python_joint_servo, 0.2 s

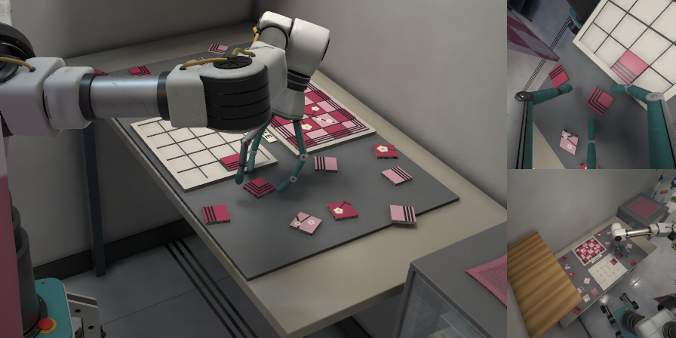R joints 113 35 -106 101 113 -97 41, 542 -170 44, -35 -15 -93, 85 36 -38, 88, tips 0 -50 200, 44 25 200, -44 26 199. Torso joints 215. Base. Camera 88 -1282 922, 30 76 -58, 94 -33 6
arm.servo_j([1.979, 0.607, -1.847, 1.766, 1.979, -1.691, 0.712])
arm.gripper.move(0.088)
arm.move_thumb(0.000, -0.050, 0.200)
arm.move_index(0.044, 0.025, 0.200)
arm.move_middle(-0.044, 0.026, 0.199)
torso.move(0.215)
base.move(0.000, 0.000, 0.000)

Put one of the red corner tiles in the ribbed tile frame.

arm.servo_j([1.971, 0.606, -1.849, 1.767, 1.973, -1.685, 0.711])
arm.gripper.move(0.087)
arm.move_thumb(0.000, -0.049, 0.200)
arm.move_index(0.043, 0.025, 0.199)
arm.move_middle(-0.042, 0.024, 0.199)
